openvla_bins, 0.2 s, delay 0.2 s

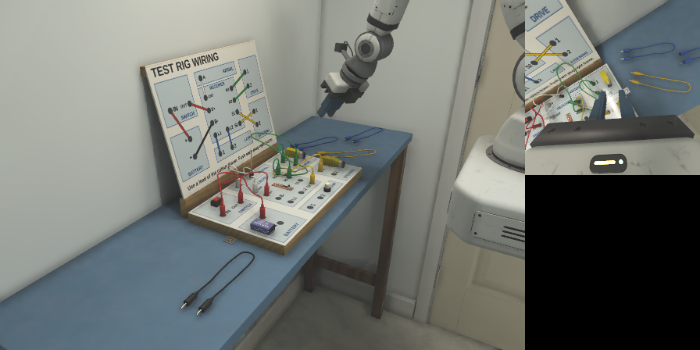R 171 -169 1181, -39 58 72, 83 -12 55, 22. Base. Camera 1346, 0 -90 -43

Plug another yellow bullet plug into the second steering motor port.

132 124 137 116 149 142 51 128 128 128
